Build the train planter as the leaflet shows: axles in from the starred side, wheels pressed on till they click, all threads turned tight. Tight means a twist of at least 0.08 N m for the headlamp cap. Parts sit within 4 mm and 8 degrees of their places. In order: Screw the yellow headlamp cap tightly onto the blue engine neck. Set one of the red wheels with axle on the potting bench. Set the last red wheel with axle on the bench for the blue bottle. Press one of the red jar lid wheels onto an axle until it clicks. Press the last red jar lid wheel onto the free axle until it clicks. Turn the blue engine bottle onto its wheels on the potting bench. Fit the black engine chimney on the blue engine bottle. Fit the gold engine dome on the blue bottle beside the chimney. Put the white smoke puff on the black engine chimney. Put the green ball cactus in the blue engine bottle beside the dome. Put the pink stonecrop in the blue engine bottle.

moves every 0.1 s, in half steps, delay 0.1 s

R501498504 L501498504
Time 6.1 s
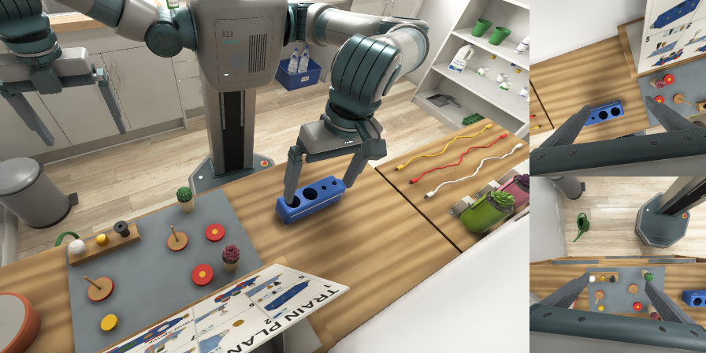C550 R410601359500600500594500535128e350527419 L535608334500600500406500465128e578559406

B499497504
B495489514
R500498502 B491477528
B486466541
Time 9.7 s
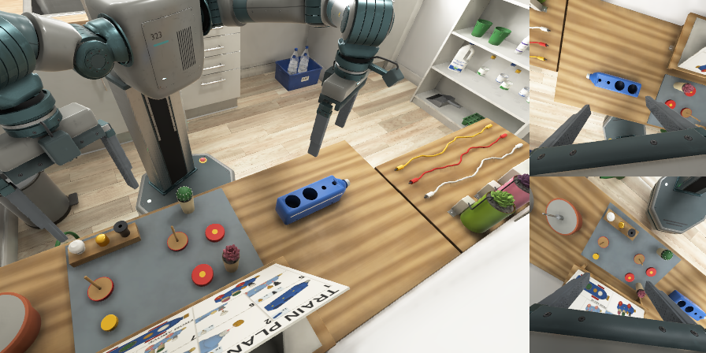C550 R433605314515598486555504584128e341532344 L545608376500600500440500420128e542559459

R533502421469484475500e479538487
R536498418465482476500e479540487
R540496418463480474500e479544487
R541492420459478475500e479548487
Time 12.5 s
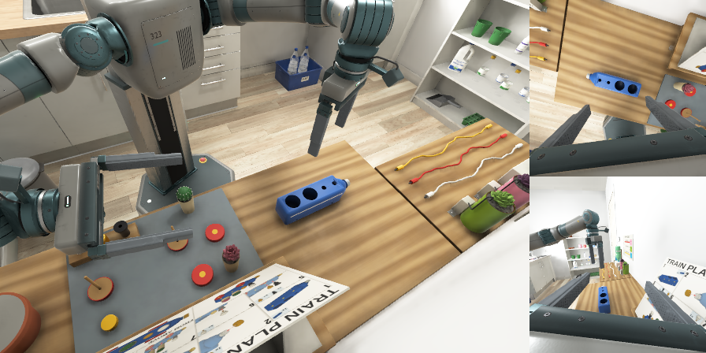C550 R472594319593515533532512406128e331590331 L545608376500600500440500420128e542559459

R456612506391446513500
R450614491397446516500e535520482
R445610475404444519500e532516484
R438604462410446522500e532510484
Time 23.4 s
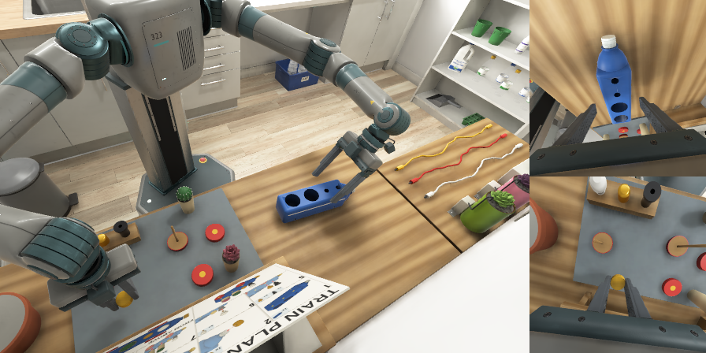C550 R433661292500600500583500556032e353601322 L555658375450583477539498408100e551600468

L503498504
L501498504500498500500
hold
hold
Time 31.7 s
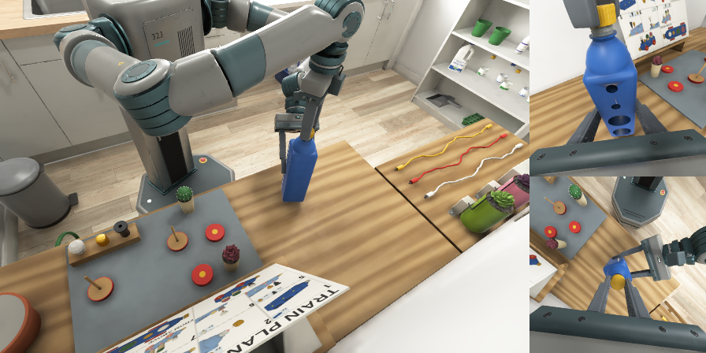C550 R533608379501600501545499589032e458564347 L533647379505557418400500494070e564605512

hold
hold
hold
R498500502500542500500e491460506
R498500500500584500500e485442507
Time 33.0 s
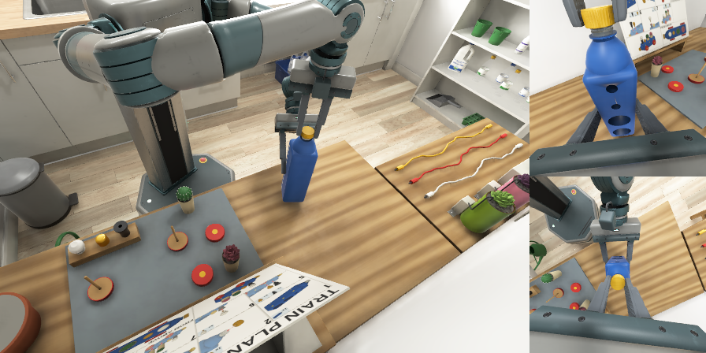C550 R533608379500600501597500477032e454552348 L533647379505557418400500494069e564605512

R498500500500630500500e497478509
R498500500500630500500
R498498500500628500500
R496498501500628500500
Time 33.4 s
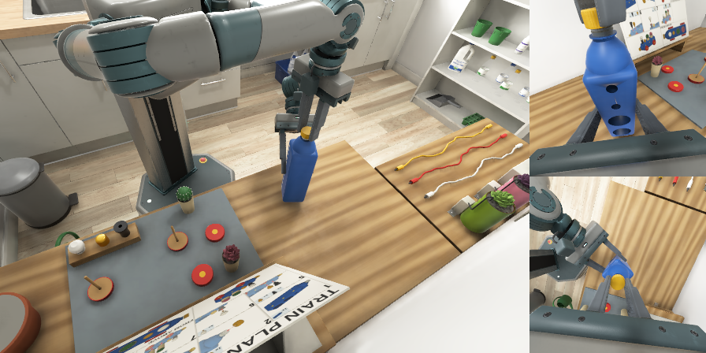C550 R533608379500600501554501416032e453548349 L533647379505557418400500494069e564605512

R496498501498630500500
R496500501498630500500
R498500500498630502500
R498498500498628502500
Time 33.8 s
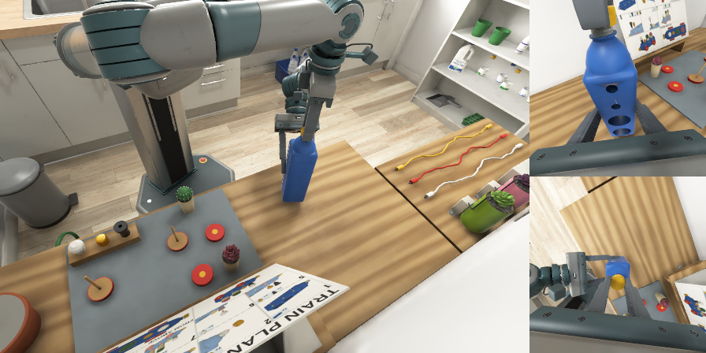C550 R533608379500600501481501402032e452544350 L533647379505557418400500494069e564605512

R498498500498630502500
R496498501498630500500
R496498501498630500500
R496498499498628502500
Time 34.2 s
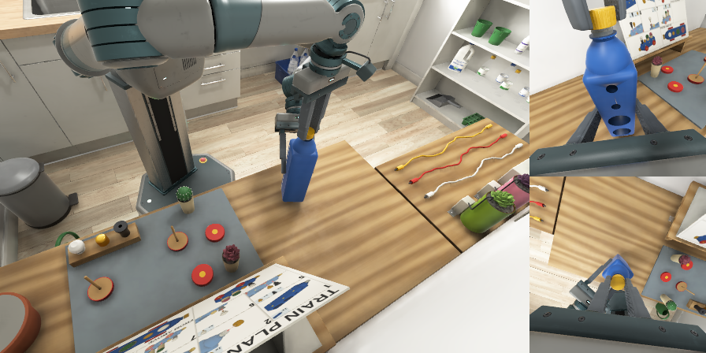C550 R533608379500600501418501442032e451540353 L533647379505557418400500494069e564605512

R496498499498628502500
R498498498498630502500
R498498500498630502500
R496498501498622502500 L498498502498500500500
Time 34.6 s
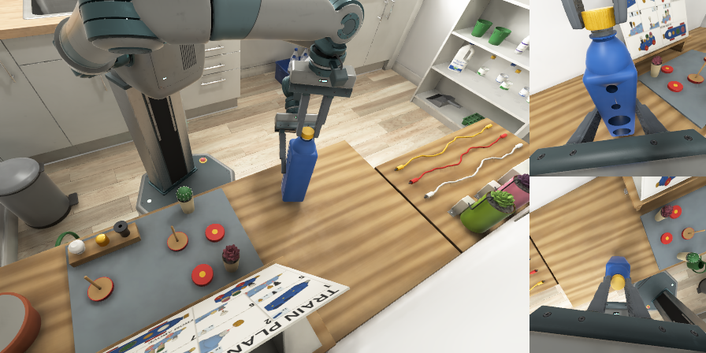C550 R533608379500600501401500515032e451535356 L533647379505557418400500494069e564604512

R496496501498586500500
R496498501500546500500
L498498500
hold
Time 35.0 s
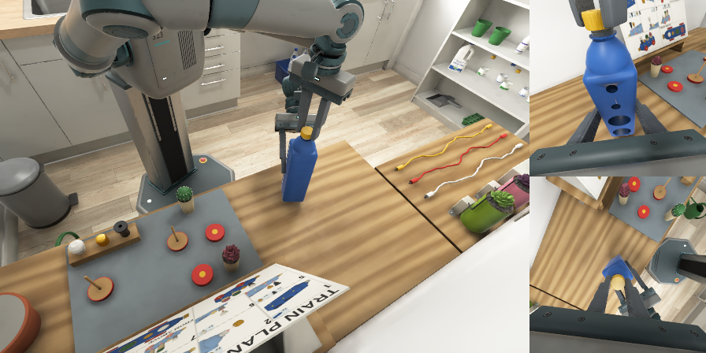C550 R533608380500600500424500565032e450531359 L533647379505557418400500494069e564605512

hold
hold
R496496499500500500512
hold
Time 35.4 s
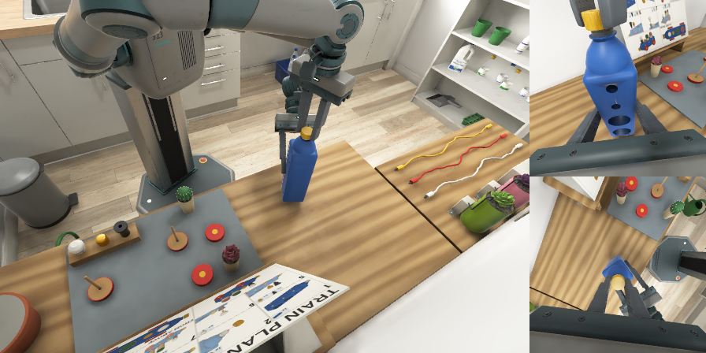C550 R533608379500600500425500566032e450531359 L533647379505557418400500494069e564605512

hold
R498498500
R498498502500476500500
R498500502500432500500
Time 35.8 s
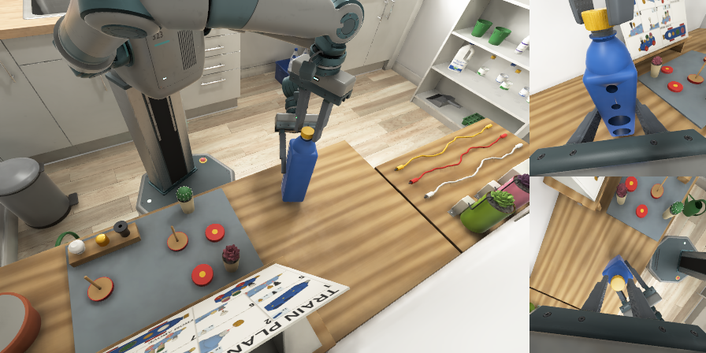C550 R533608379500600500425500566044e450531358 L533647379505556418400499494069e563605513

R496498501500390500500
R496498501500368500500
R496498499500362498500e509536480
R498498500500360498500
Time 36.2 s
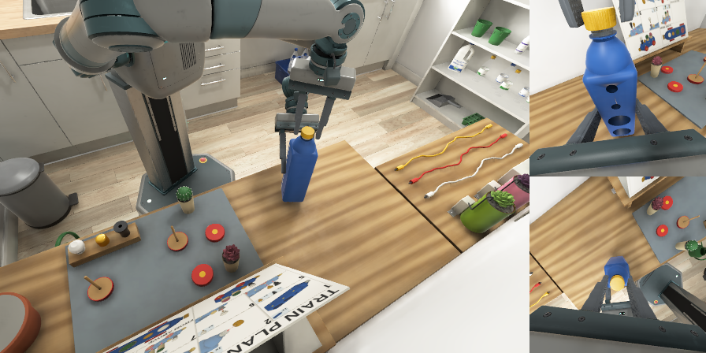C550 R533608379500600500401500511044e451535356 L533647379505556418400499494069e563605513

R496498501500360498500
R496498501500360500500
R496500501500360500500
R498500500500360500500
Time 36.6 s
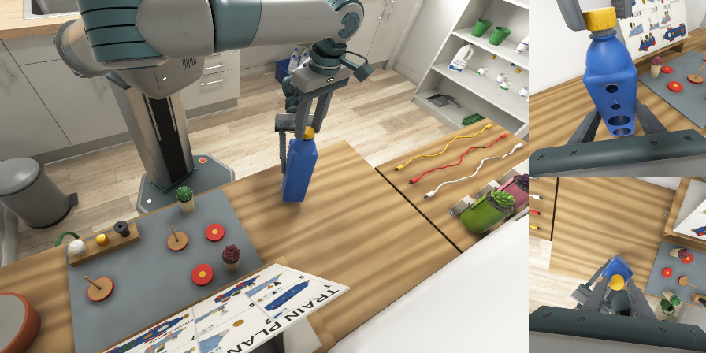C550 R533608379500600500425500434044e451541352 L533647379505556418400500494069e563605513

R498498500500360498500e512532490
R498498500500360498500
R498498500500360498500
R496498501500360500500
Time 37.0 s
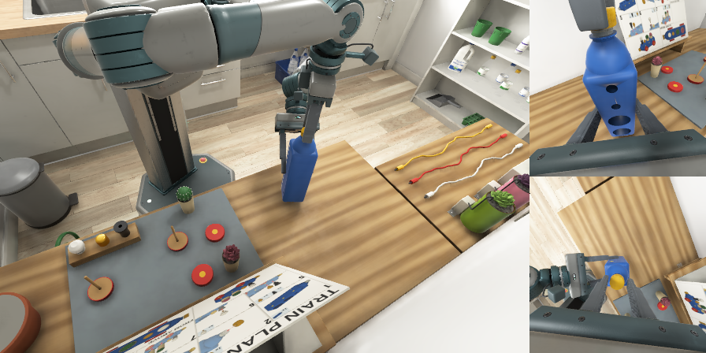C550 R533608379500600500498500400044e453546350 L533647379505556418400500494069e563605513

R498498500500360500500
R498498500500360500500e509526496
R498500500500360500500
R496498501500360498500
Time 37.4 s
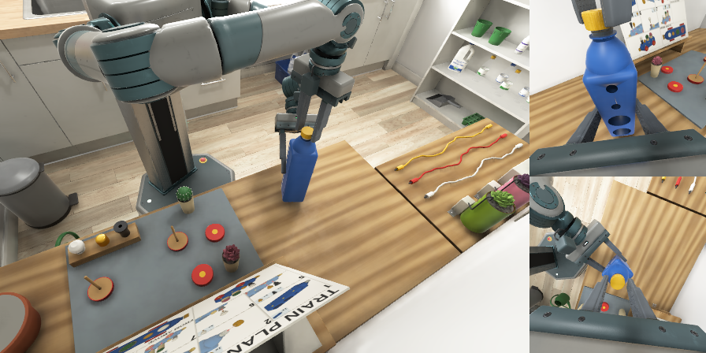C550 R533608379500600500573500431044e454551348 L533647379505556418400499494069e563605513

R498498500500360498500
R496498501500360500500
R498498500500360500500
R498500502500360500500e508518501
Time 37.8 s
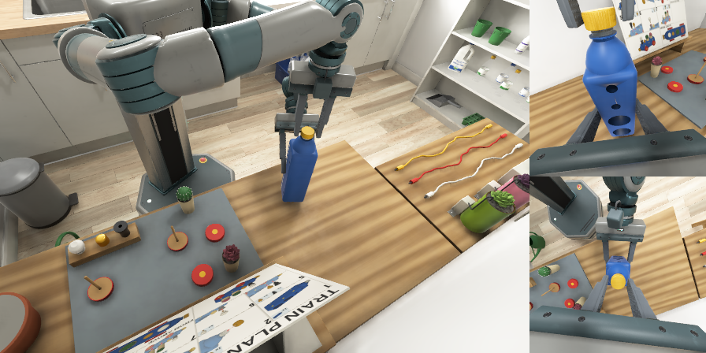C550 R533608379501600501600499507044e454555347 L533647379505556418400500494069e563605513

R498498500500360498500
R498498500500360498500
R496498501500360498500
R496500501498360498500
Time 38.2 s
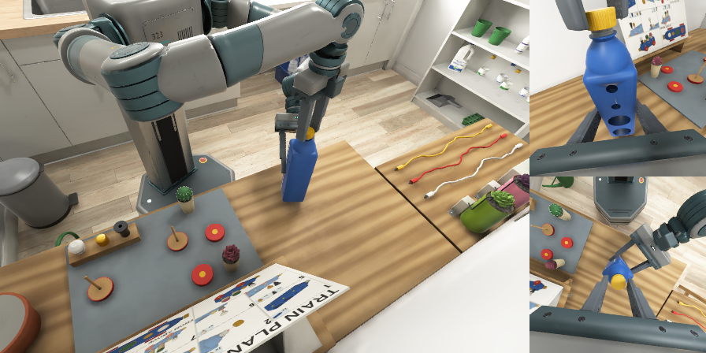C550 R533608379501600501562499578044e455558347 L533647379505556418400500494069e563605513

R498498500498384498500
R498498500498428500500
hold
R496498501
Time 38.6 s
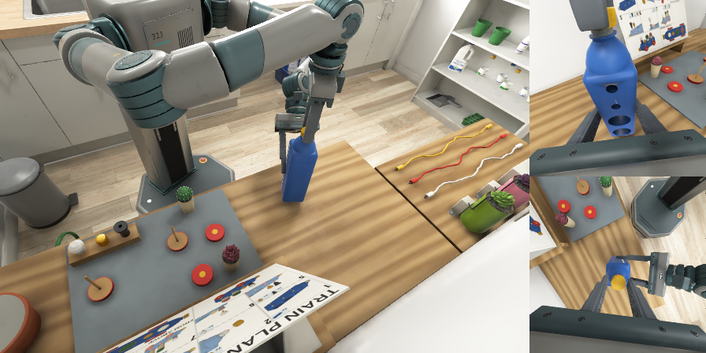C550 R533608379500600501506499600044e456561347 L533647379505556418400500494069e563605513

hold
hold
R498498500500502500460
R498498500500500500460
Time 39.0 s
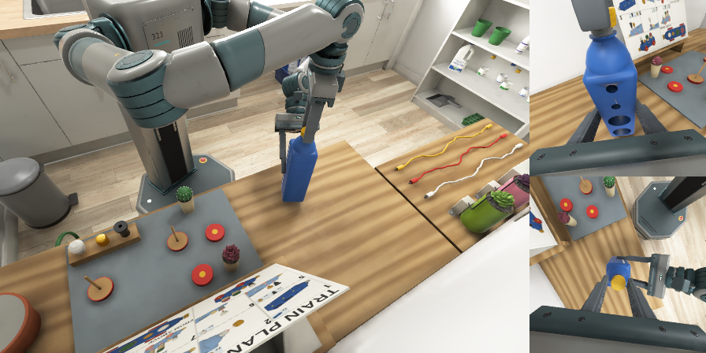C550 R533608379500600500505500600041e456561347 L533647379505556418400500494069e563605513

R498498500500500500468
hold
R496498501500526500500
R496498501500568500500
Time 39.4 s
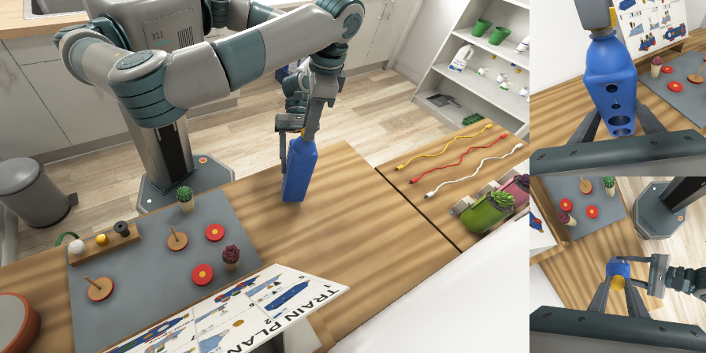C550 R533608379500600501505499600032e457561347 L533647379505557418400499494069e563605513

R498498500500608500500
R498498500500630500500e494482503
R498498498500636500500
R496498501500638500500
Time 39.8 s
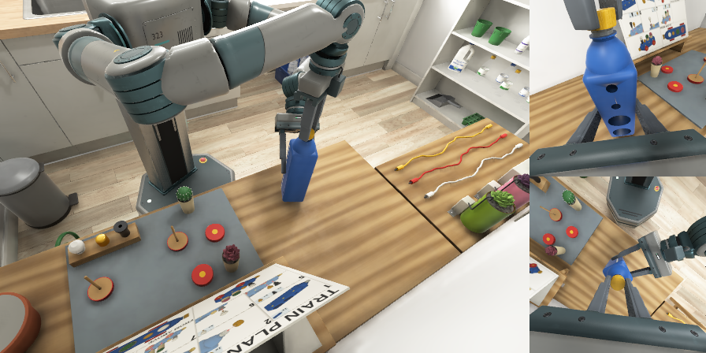C550 R533608379500600501561500579032e456559347 L533647379505557418400500494069e564605513

R496498499500640500500
R496498499500640500500
R498498498500640500500
R498498498500638500500
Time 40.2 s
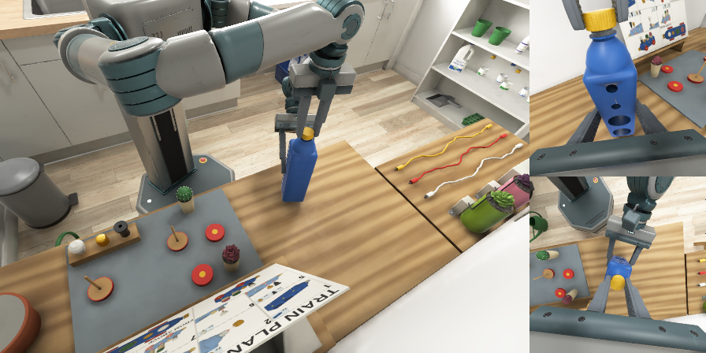C550 R533608379500600501600500509032e455556347 L533647379505557418400500494069e564605512

R498498500498638500500e495478507
R496498501498638500500
R496498501498638500500
R496498501498640500500
